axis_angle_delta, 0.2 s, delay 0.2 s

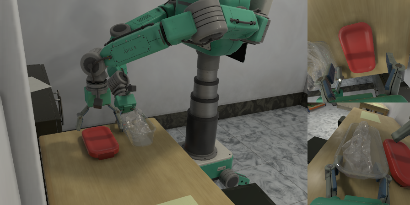R 482 262 17, 1 87 -50, 100 -1 0, 78. L 618 312 72, -1 -1 -100, 100 -1 -1, 116. Base. Camera 816 1172 543, -38 -83 -40, -92 40 3

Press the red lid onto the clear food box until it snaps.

right position: 0.0 0.0 0.0; rotation: 0.11 0.99 -0.09 0.1; gripper: 6.9
left position: 0.0 0.1 -0.7; rotation: 0.21 -0.98 0.01 0.4
base: 0.0 0.0 0.0
